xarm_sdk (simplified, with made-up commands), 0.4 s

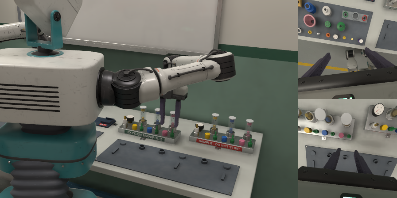R 445 -361 876, 1 0 -100, -30 -95 0, 51. L 366 142 1008, 0 0 -100, 0 -100 0, 128. Base. Camera -821 -373 1435, 94 8 -34, 9 -100 3
right.set_servo_cartesian([445.0, -361.4, 876.4, -179.8, -0.5, -17.7])
right.set_gripper_position(335)
left.set_servo_cartesian([366.2, 141.6, 1007.5, 180.0, 0.1, 0.0])
left.set_gripper_position(850)
base.move(0.0, 0.0, 0.0)

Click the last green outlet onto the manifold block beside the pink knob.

right.set_servo_cartesian([391.8, -343.9, 888.2, -179.8, -0.2, -17.7])
left.set_servo_cartesian([366.2, 141.5, 1007.8, 180.0, 0.0, 0.0])
base.move(-0.1, 0.0, 0.0)
